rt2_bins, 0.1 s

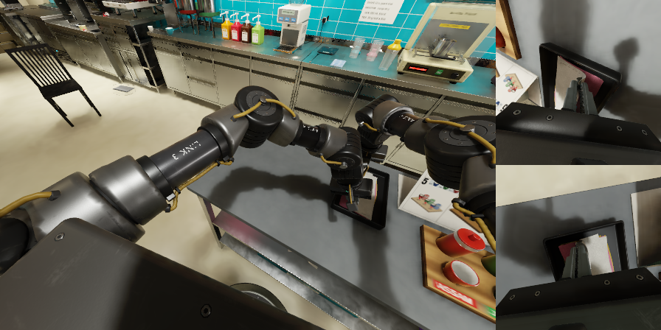R 725 -255 55, 20 -27 -94, -20 -95 23, 2. L 540 -216 53, 15 -46 -87, 18 88 -43, 8. Base. Head 20 49. Camera 124 27 593, 62 23 -75, 34 -94 0

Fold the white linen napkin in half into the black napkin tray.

0 129 130 125 131 128 128 252 129 131 125 131 128 128 243 128 128 128 128 128
